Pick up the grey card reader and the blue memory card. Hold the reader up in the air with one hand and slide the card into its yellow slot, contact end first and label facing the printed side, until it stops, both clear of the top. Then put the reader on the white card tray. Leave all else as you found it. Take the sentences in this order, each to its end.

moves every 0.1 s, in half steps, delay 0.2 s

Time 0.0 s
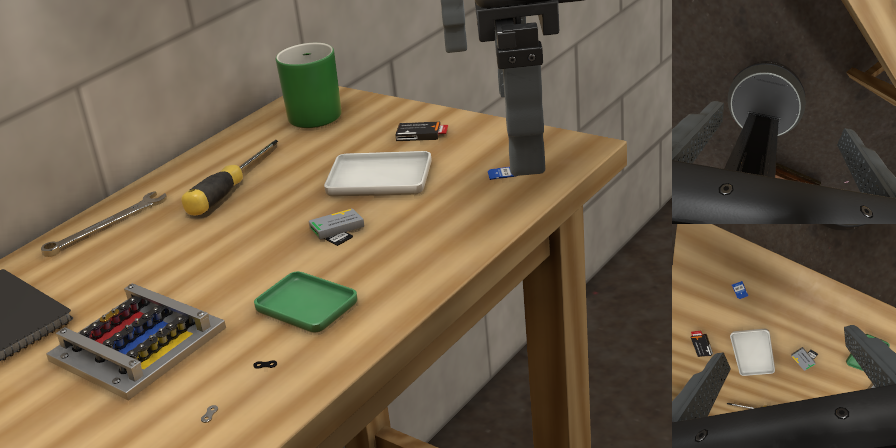C530 R516603519500600500493500400110e572513538 L519583413500600500508500600110e534490352

hold
R500504500 L500506500
R500518500e500518500 L500518500e500518500
R500538500e500536500 L501536498e500536500
R501554498e499552502 L500554500e498552499
R500558500e499554502 L500558500e496554502
R500554500e499552502 L500556500e496552502
R500550500e500548500 L500548500e500548500
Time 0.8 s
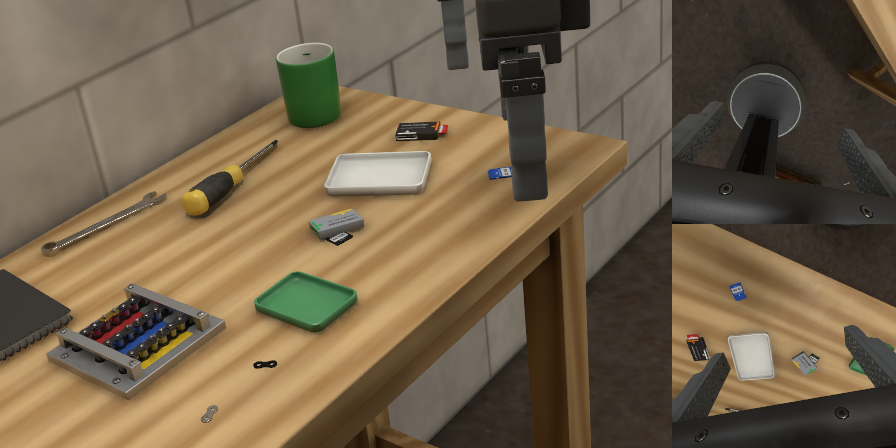C530 R516609519500600500493500400110e572519538 L519589413500600500508500600110e534496352

R501546498e500548500 L501546498e501548498
R501538498e504544498 L501538498e505544497
R500522500e504530498 L500522500e507530498
hold
L500500500
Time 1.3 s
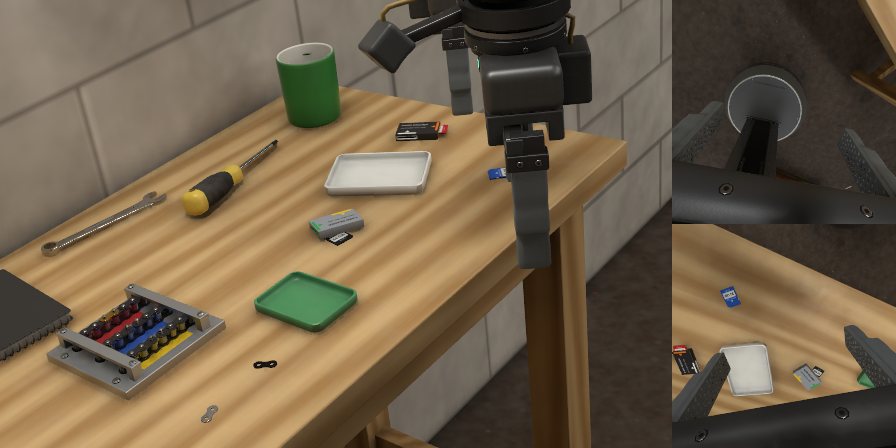C530 R517621519500600500493500400110e572530538 L519601413500600500508500600110e534507352

hold
hold
hold
R502502501500490500460 L494506508505496507460
R502504504500476500460 L485512519513494513460
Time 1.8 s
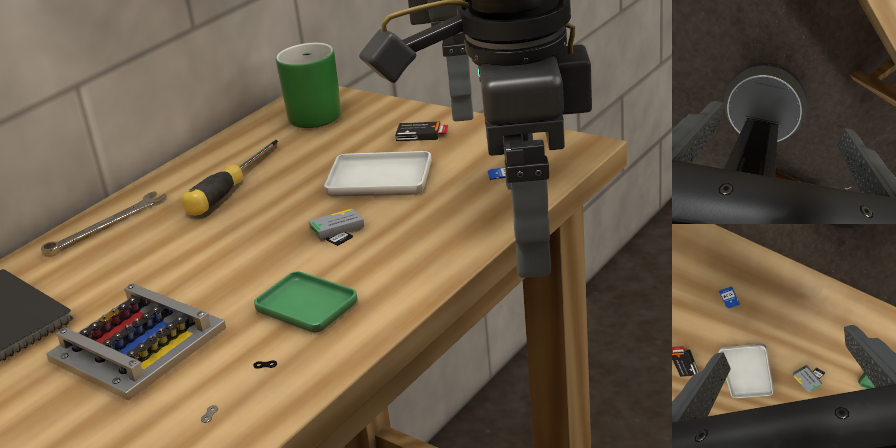C530 R516622519500600500493500400110e572532538 L519602413500600500507500600110e534509352

R504508508500460500460 L472520537522488523460
R505512512500446500460 L461526548530484530460
R507516514500434500460 L453530557536480538460
R507516516500430500462 L451532563541480539460
R507516516500428500500 L451530566542480540463
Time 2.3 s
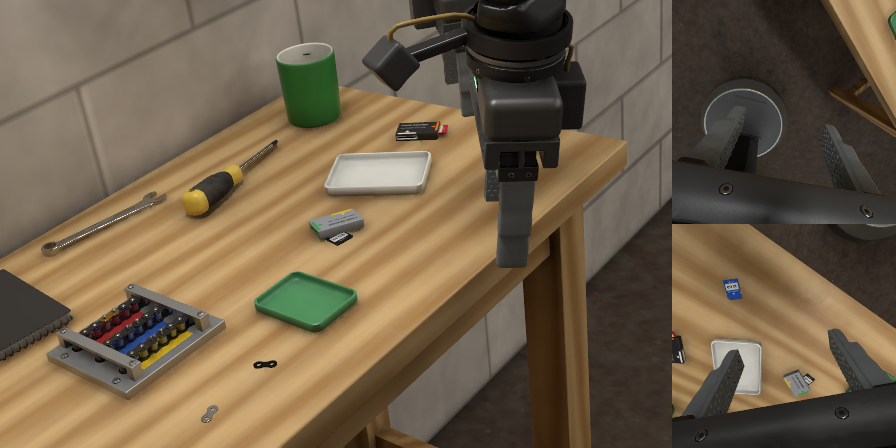C530 R517623520500600500510500400082e573532538 L516604417490599509503491600071e532511352

R506514515500428500500 L449530565545480540500
R507516514500426500500 L449528565546482538500
R507516516500426500500 L449528565550484536500
R507516516500426500500 L449528565550484536500e479554563
R506514515500428500500 L451526563552486535500e468574564
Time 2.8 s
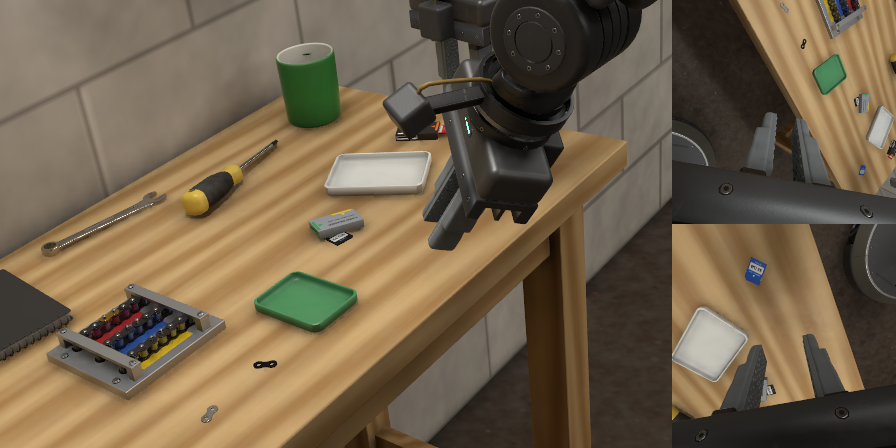C530 R519627523500600500567500426037e574533539 L503612434455581537494456590016e528517359

R507516514500428500500 L453526563552488535500e451600556
R507516516502428501500 L455524561553490533500e434628542
R507516516502426501500 L455526561556490533500e432648529
R506514515500426500500 L456524560554492532500e447638524
R509516515500426500500 L458524554553494530500e475602531
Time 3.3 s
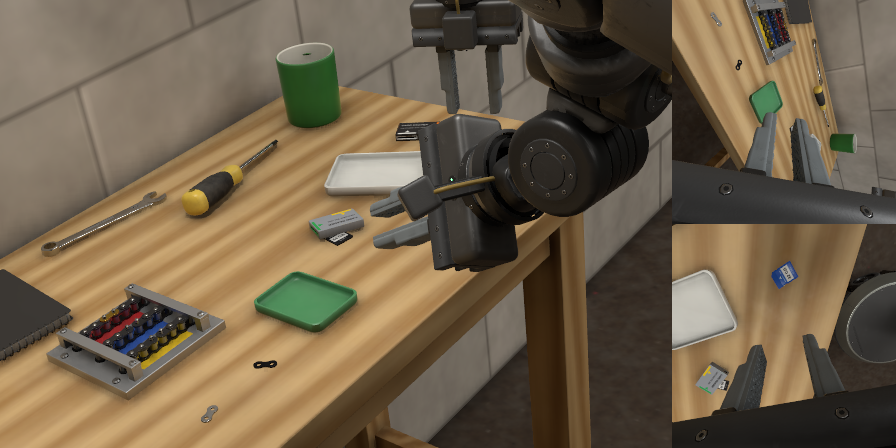C530 R520631527500600500597500476037e575534540 L492618448433546558502423564016e518537372

R507514514500428500500 L465520546547496528500e510558554
R507514514500428500500 L475514537535498521500e516536550
R507514514500426500500 L485508524524500515500e510530532
R507514514500426500500 L490500510514500509500e499520507
R504512511500426500500 L493500499
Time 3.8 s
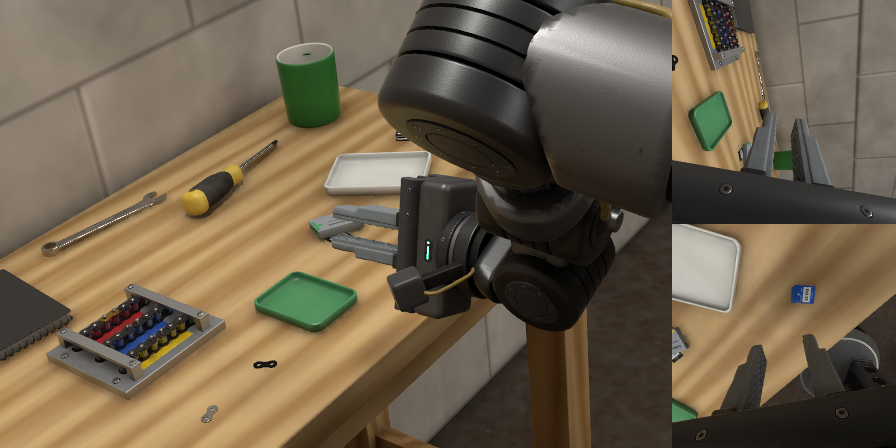C530 R522634531500600500594500534037e576535541 L483624461424507565518407532016e513558380

R505512509500426500500
R507512511500426500500
R507514511500428500500
R504512511500428500500
R505512509500428500500
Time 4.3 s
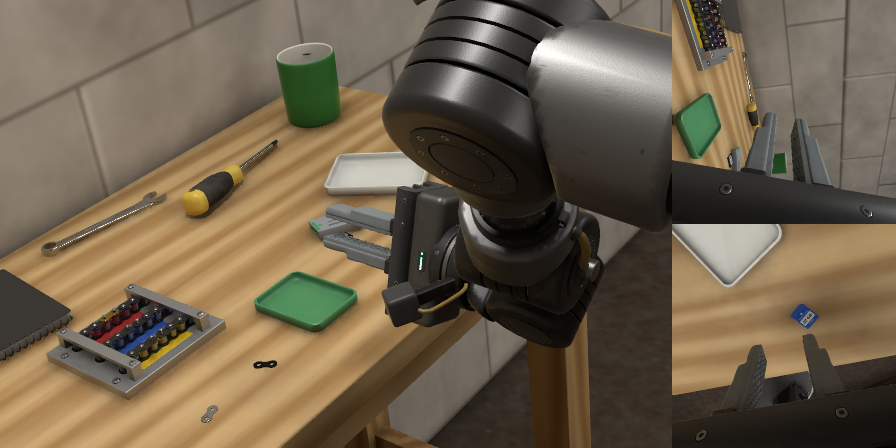C530 R523638534501600500558500581037e576536541 L481624462424500565522406526016e513561381

R505512509499430502500e503506505
R509526515499444502500e503518513
R511542522500464500500
R508550519500482500500
R504546508
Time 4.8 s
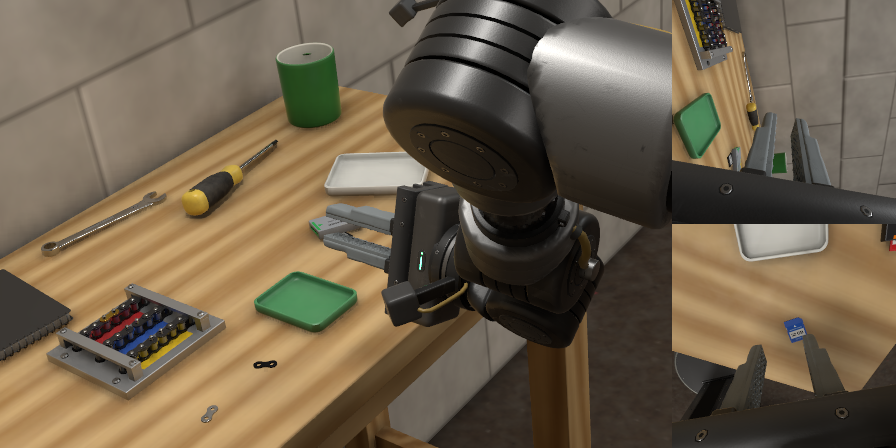C530 R524641536500600499507501600037e576537542 L481624462424500565522406526016e513561382

R500530500
hold
hold
hold
hold
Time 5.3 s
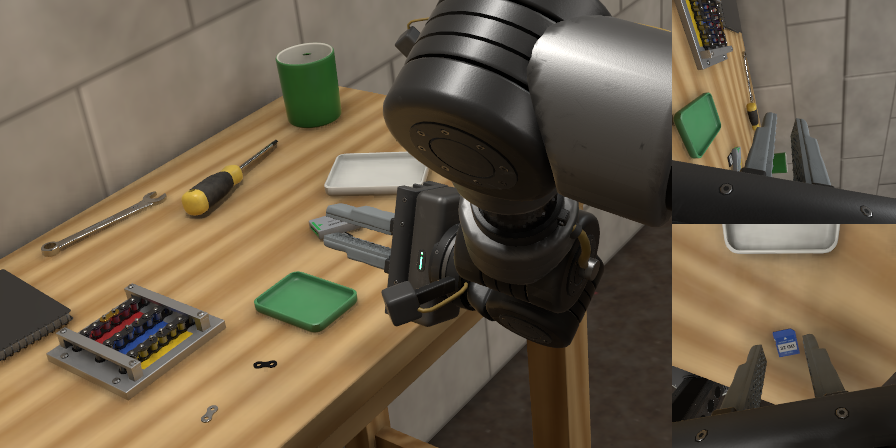C530 R525650539500600499499501600037e574542544 L481624462424500565522406526016e513561382

R502514501502500501500
R502528501
R502536501
R502532501
R500522500
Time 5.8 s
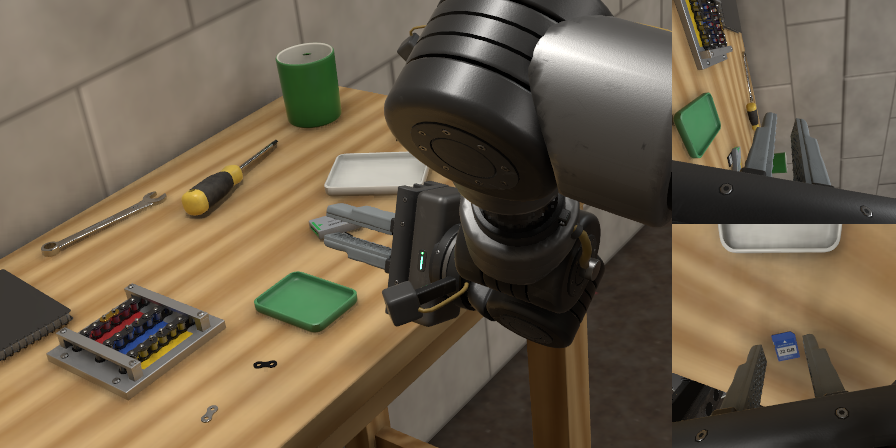C530 R526653539500600500499500600037e574543545 L482624462424500565522406526016e513561382

R500514500
R500506500
hold
hold
R500500500500500500464
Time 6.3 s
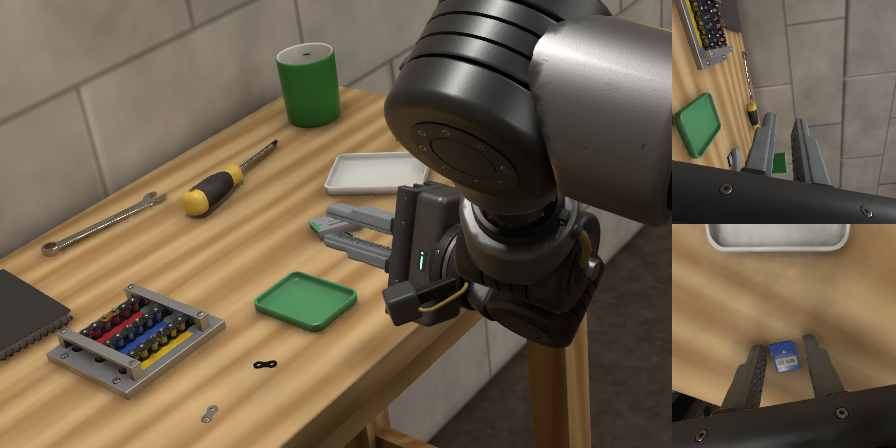C530 R526657539500600500499500600037e572546546 L481624462424500565522406526016e513561382

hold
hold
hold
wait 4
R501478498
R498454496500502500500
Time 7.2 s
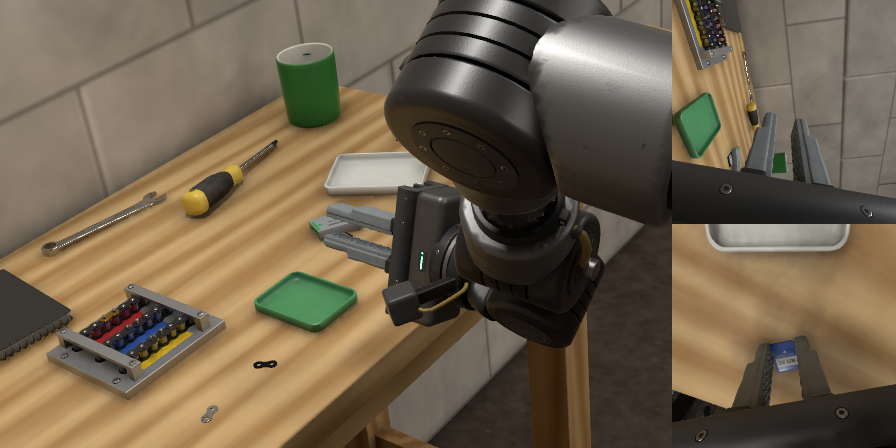C530 R525657539500600500499500600023e572546546 L482624462424500565522406526016e513561382

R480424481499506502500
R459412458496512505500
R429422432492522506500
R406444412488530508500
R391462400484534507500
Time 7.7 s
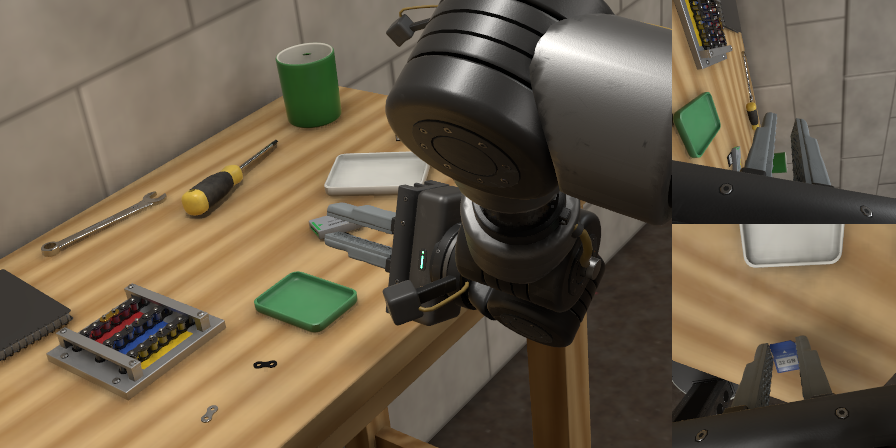C530 R521644535497600499504501600024e574539543 L482624462424500565522406526016e513561382

R389468398482534509500
R389466398482534509500
R391464397482534509500
R389464396482534509500
R389464396481534508500 L497500500
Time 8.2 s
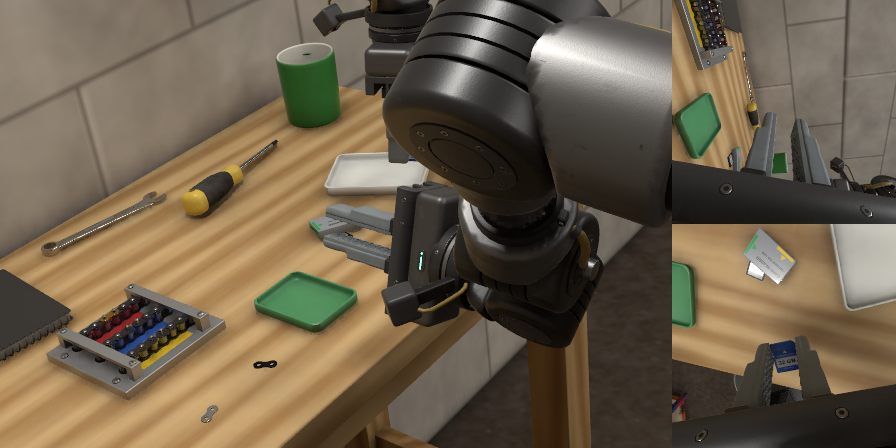C530 R499635514491599490527513595023e559535534 L481624462424500565522406526016e513561382

R389466398482534506500 L488500508
R392464398481534505500 L479500519e497512500
R406468400481532505500 L470500527e494520498
R428472405483528504500 L462498531e493524496
R469480425489518504500 L463498529e494520498
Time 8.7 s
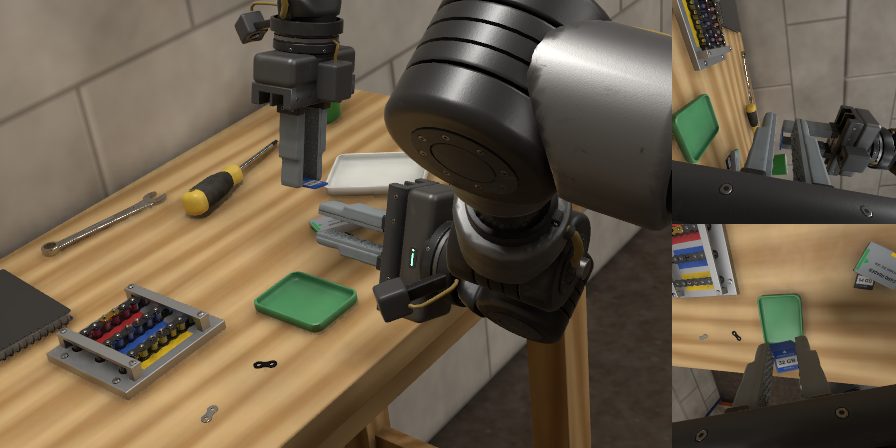C530 R471626488481596478553528580023e543535521 L479624464424500565522406526016e513561382

R504490449 L474498522e496518499
R520498475 L487500513e499510502
hold
hold
hold
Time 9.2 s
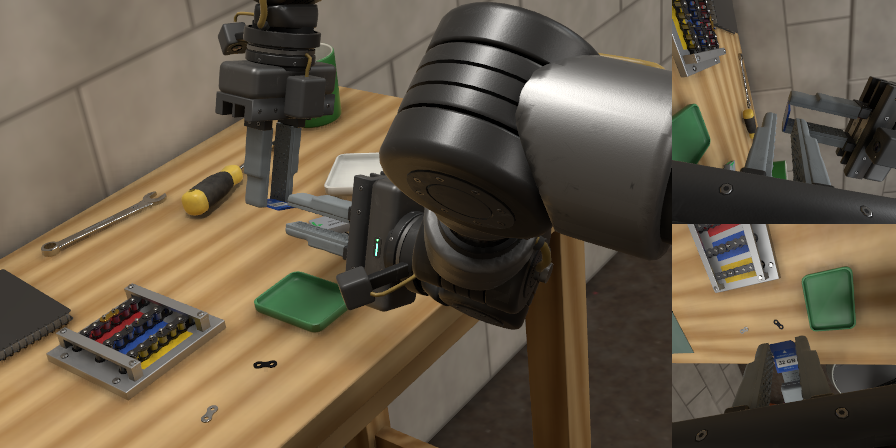C530 R467623474477594474561534572023e538536516 L473624469424500565522406526016e512566381

R500500500
hold
L499498502
L494496508
L488496511
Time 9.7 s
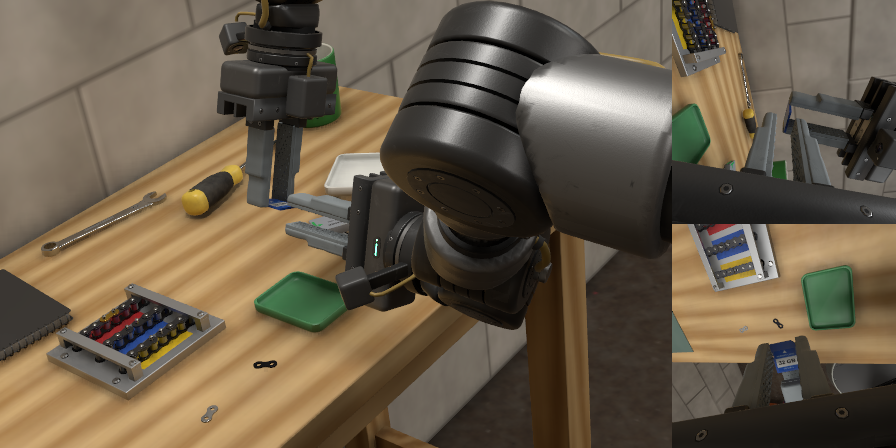C530 R467623474477594474560534572023e538535516 L472624469424500565522406526016e512566381

L490496512
L491496508e497508497
L496496505e497508497
hold
hold
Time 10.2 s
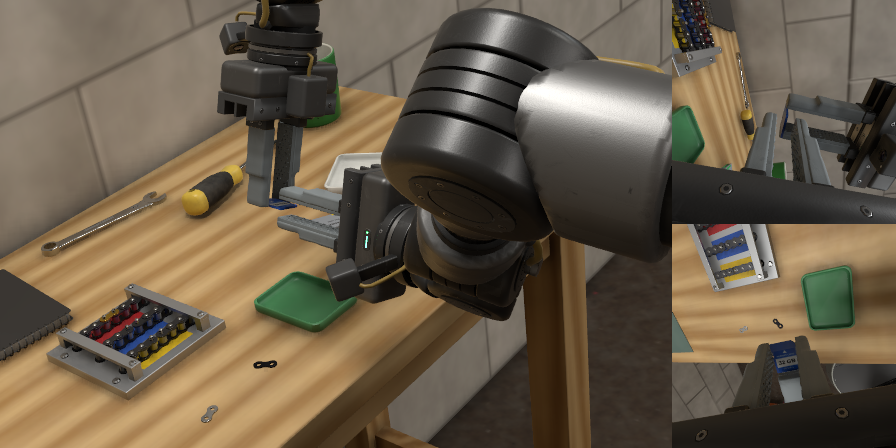C530 R467623474477594474560534572023e538535516 L470623472424500565522406526016e512567382

L500500500499500502484
hold
hold
hold
hold
hold
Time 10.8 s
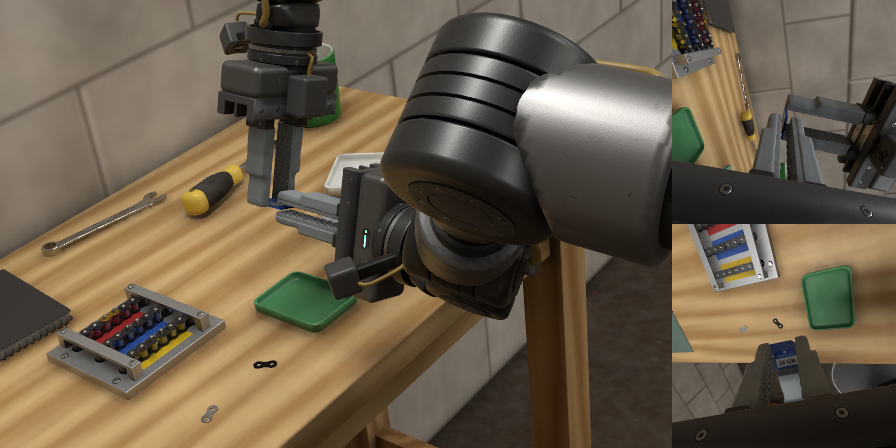C530 R467623474477594474560534572023e538535516 L470623472424500565523406527002e512568381

hold
hold
R500500500500500500511
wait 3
R492498506500500500539
R475498521
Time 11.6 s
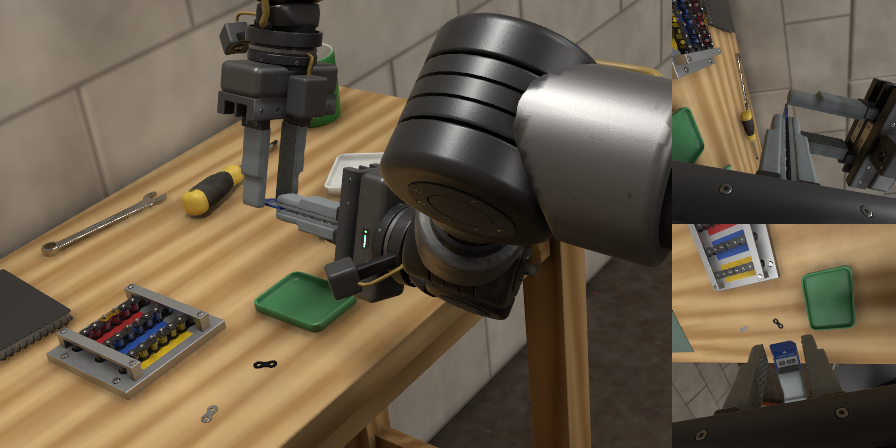C530 R467623474477594474560535572034e538535516 L470623472424500565522406527001e512568381

R456500541500498500500e481522495
R441506565503492500500e473538498
R448510569507476504500e473542501
R473512558514454509500e482528500
R501514540520436511500e494512501
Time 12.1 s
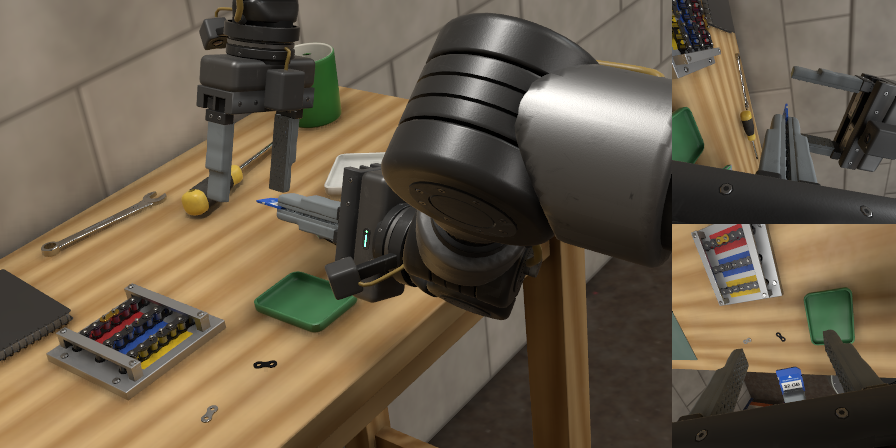C530 R461623479477594474560534572073e536539515 L470623472424500565523406527001e512568381

R517514532523428513500e502500501
R523514529521426512500e506492502
R525516533520426511500e509488502
R525518533518426510500e509490502
R526518534518426510500e507492504
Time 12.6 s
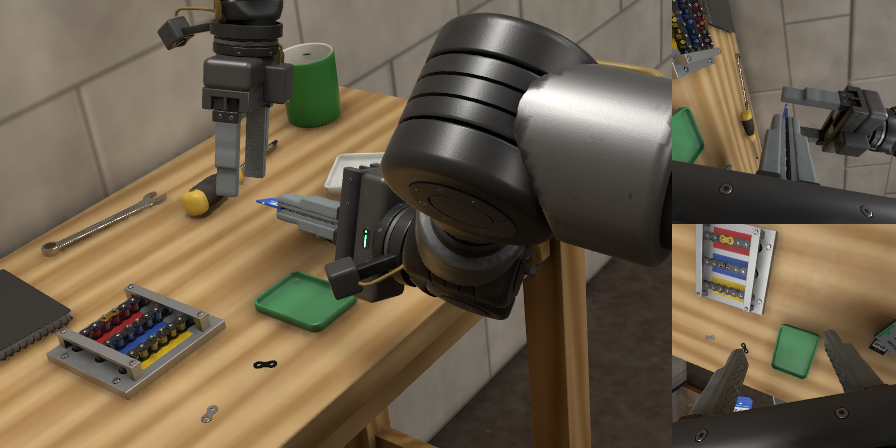C530 R459627492482596478516525596073e534542516 L470623472424500565523406527001e512568381

R525516533518426510500e506494502
R525516533516426508500e506492502
R526518532518424507500e504494501
R525518533516424506500e504494501
R525518533516424506500e504496501
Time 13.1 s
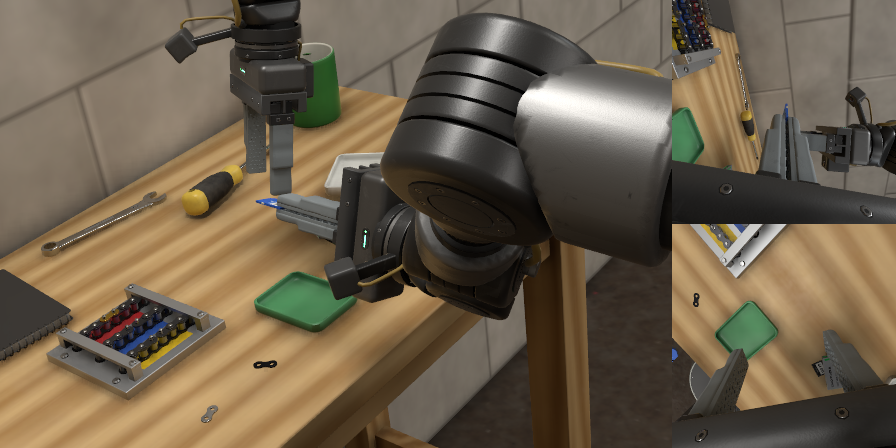C530 R464631500486597482457510590073e536540516 L470623472424500565523406527001e512568381

R525516533513424506500e503498503
R526516532512424505500e503498503
R524516530513424503500e502500501
R523516529512424502500e500502500
R520516527512424502500e497504500
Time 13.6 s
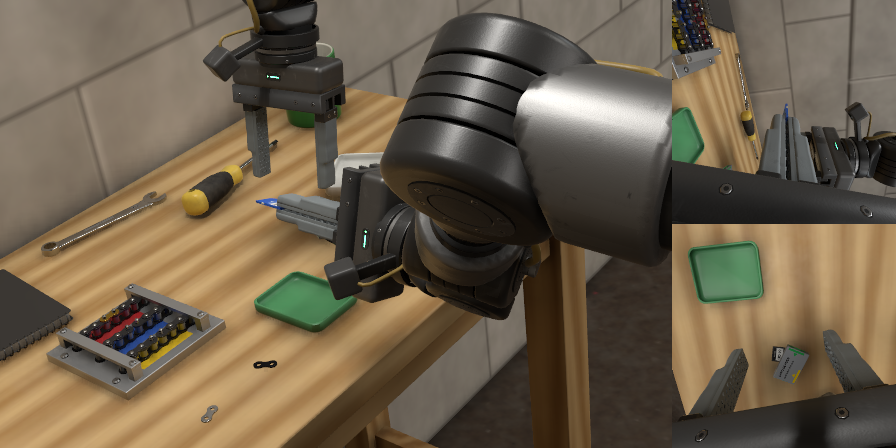C530 R470635508491599487412499548073e537539517 L470623472424500565523406527001e512568382

R518516525510424500500e497504500
R517516524510424500500e497506500
R518522525507432501500e497508503
R523536529506450499500e500514510
R520546527503470500500
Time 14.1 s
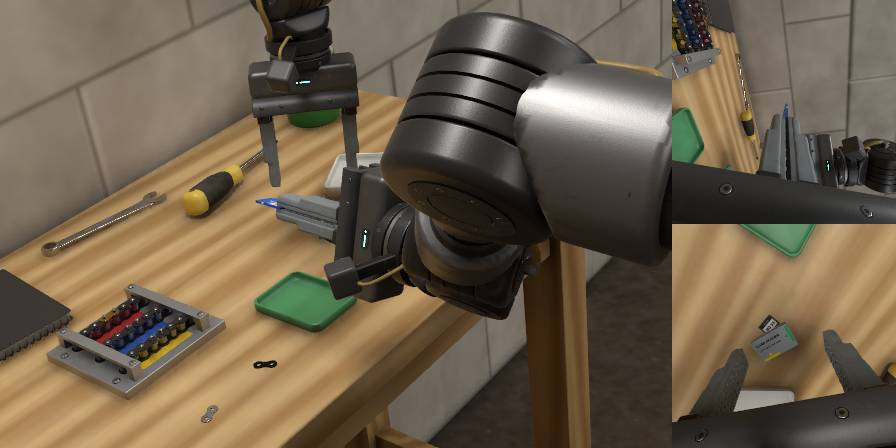C530 R474638513496600491400495494073e536540517 L470623472424500565523406527001e512568381

R513552516
R503540505500496500500
R502524501
hold
hold
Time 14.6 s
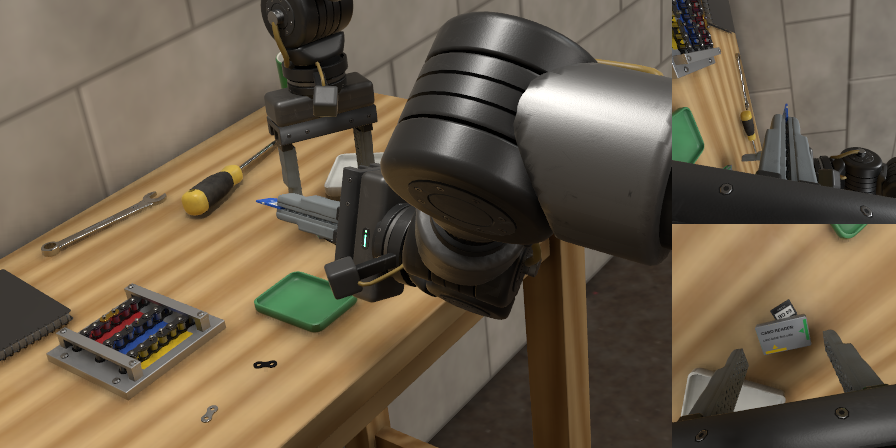C530 R478649519498600493407496464073e535545519 L470623472424500565523406527001e512568382

hold
R500514497
R499528494498500499500
R499536494
R500532497
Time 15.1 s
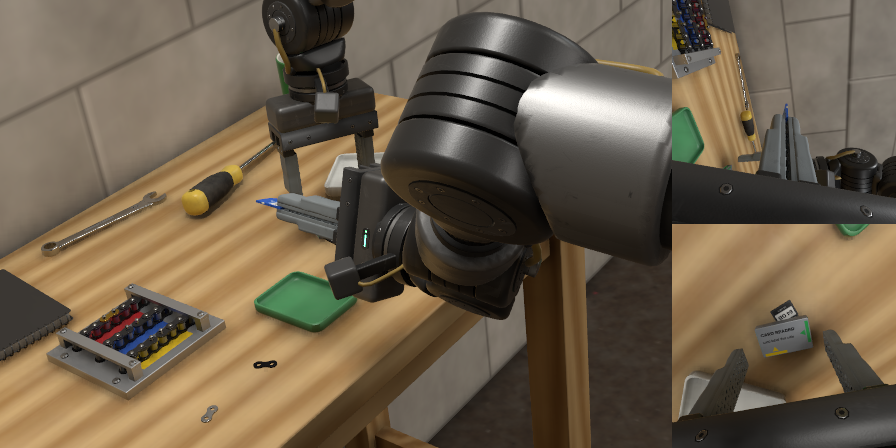C530 R478650519498600493407496464073e535545519 L470623472424500565523406527001e512568382

R501522498
hold
hold
R500498500500498500460
R500498500500498500460
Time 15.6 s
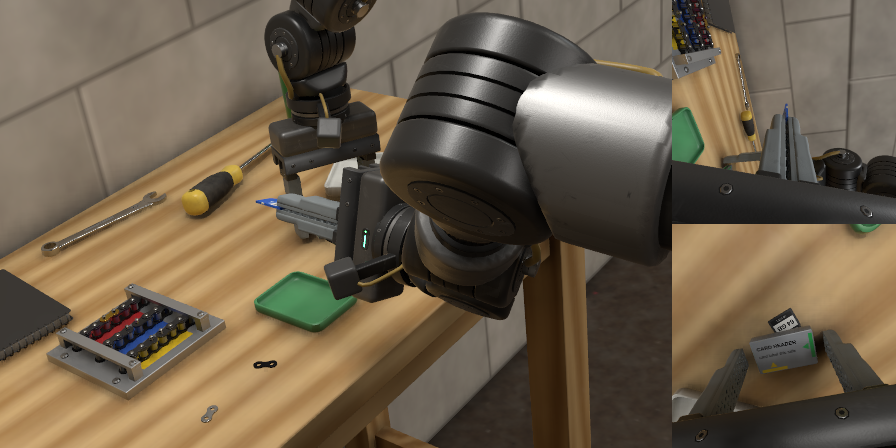C530 R478656518499600493407497464073e533549519 L470623472424500565522406527001e512568382

R500500500500500500460
R501500498500500500460
R501500498500500500490
R500500500500500500490
R500500500499500502490
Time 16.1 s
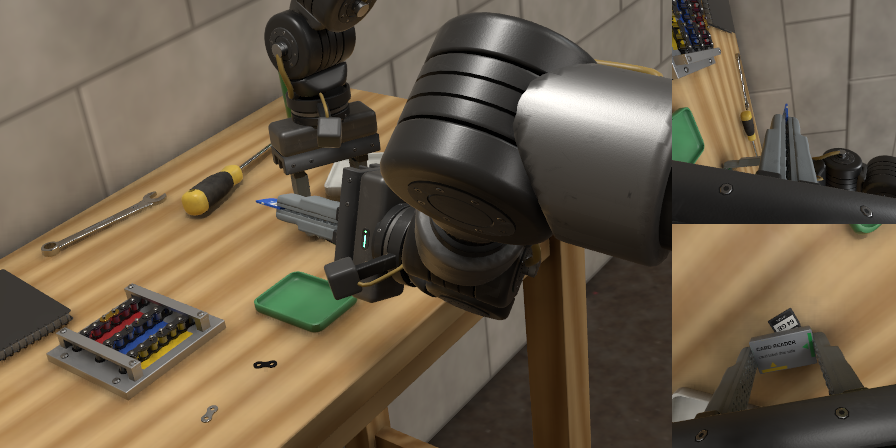C530 R478656518499600493407497464054e533549519 L470623472424500565523406527001e512568382

hold
R500500500500500500500
hold
hold
hold
R500480500
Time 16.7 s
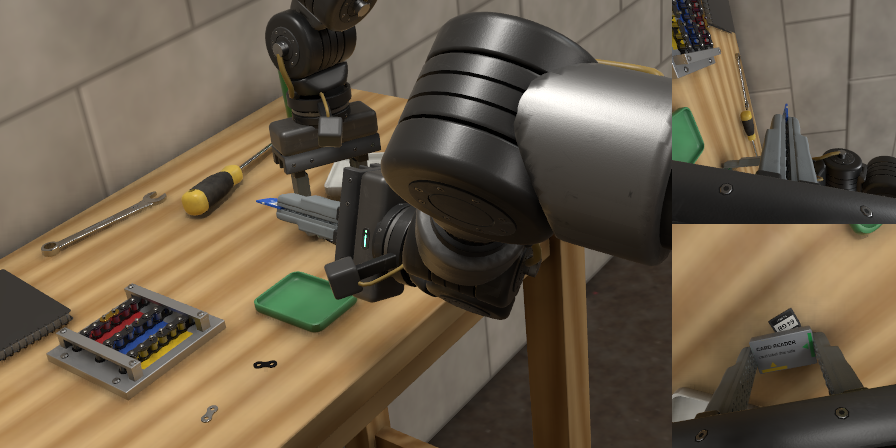C530 R478656518499600493407496464054e533549519 L470623472424500565523406527001e512568382

R500458497499502502500
R492434491499508502500
R488428483498520499500
R484440479496540499500
R484462479494558498500e509496508
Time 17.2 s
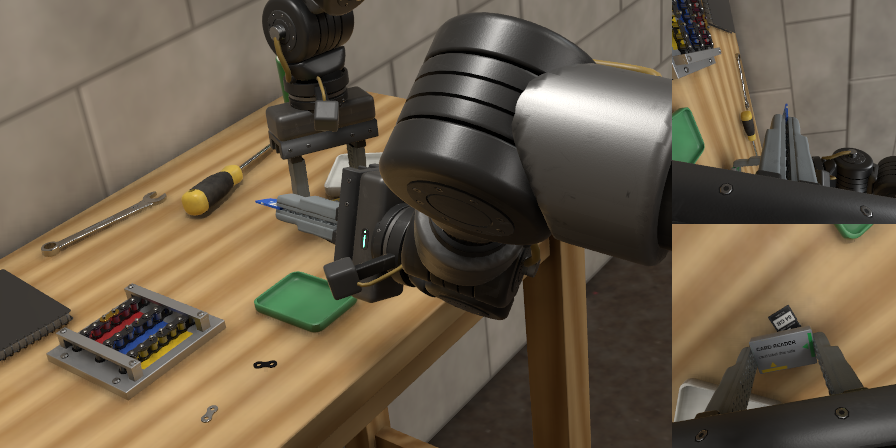C530 R478650518498600492406496465054e535545519 L470623472424500565523406527001e512568382

R484478479493568499500e507510516
R481482479491572498500
R479482475491572498500
R478482474490572497500
R477480471490570497500
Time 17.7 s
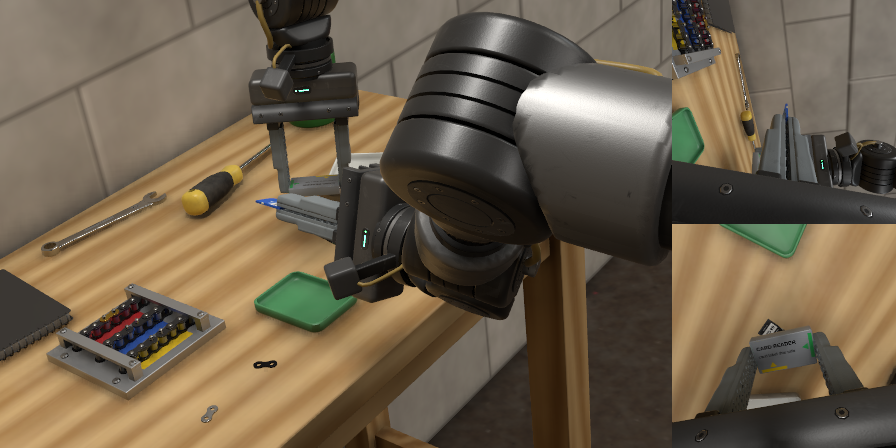C530 R474641513495599489400496509054e536543520 L470623472424500565523406527001e512568382

R476482472490570497500
R479482472488572495500
R477482471487572494500
R477480471487572494500e496516505
R477480471487570494500
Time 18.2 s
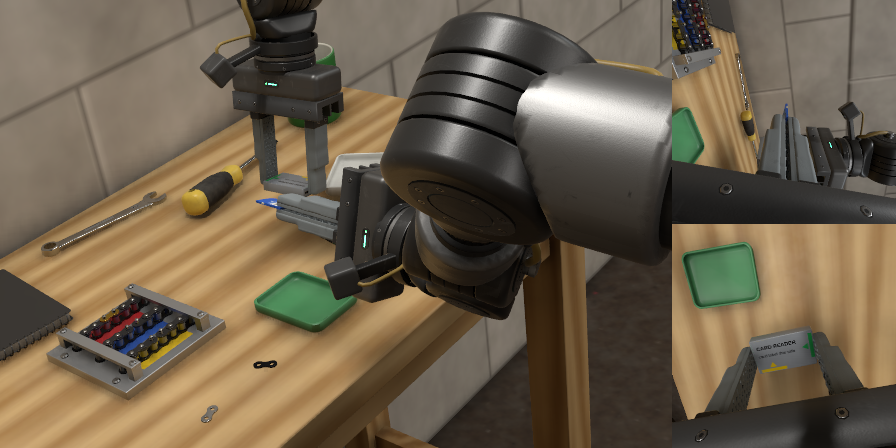C530 R468636506491598485422502562054e536545521 L470623472424500565523406527001e512568382

R479482472485570493500
R476482472485570493500
R476482472484572492500
R477482471484570492500
R477482471482570490500
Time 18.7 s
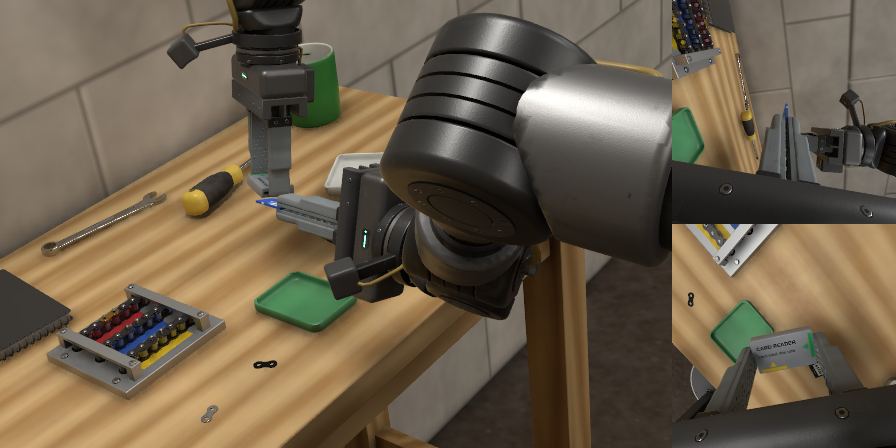C530 R463632500486597480468514594054e535548521 L470623472424500565523406527001e512568381

R479480472482568490500
R480482473482570488500e491518498
R483484473482568488500e492520501
R488488474482564488500e497508500
R495488475482558490500e503496503
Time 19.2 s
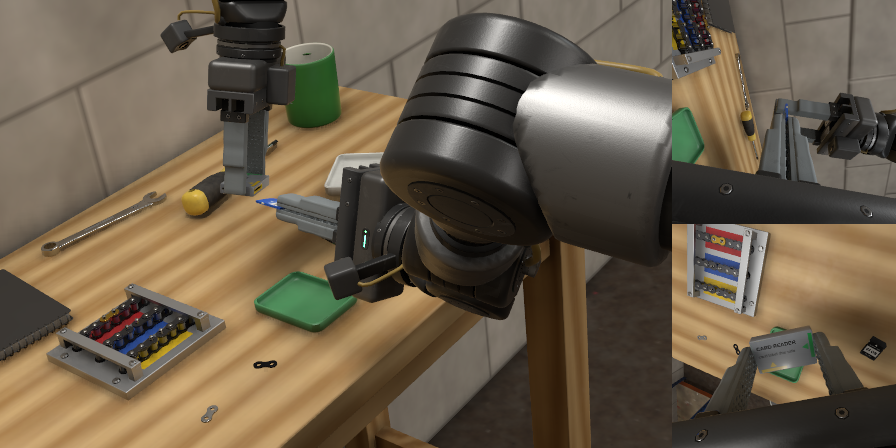C530 R458628493481595476525528593054e533551520 L470623472424500565523406527001e512568381

R510488466488538493500
R524488458494520498500
R534492456498506499500e515484510
R532496464e516480508
R522498479e509488505
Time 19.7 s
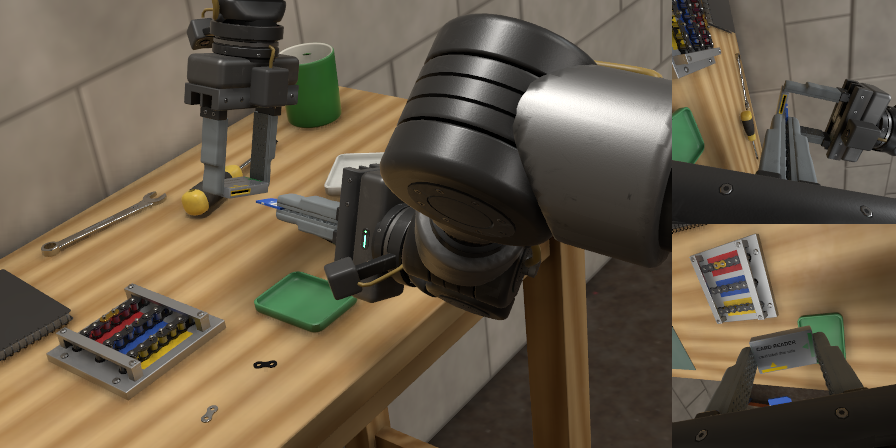C530 R458625486478594473560535572054e534551521 L470623472424500565523406527001e512568381

Re505498504
hold
R500502500
hold
L500498500503500500500
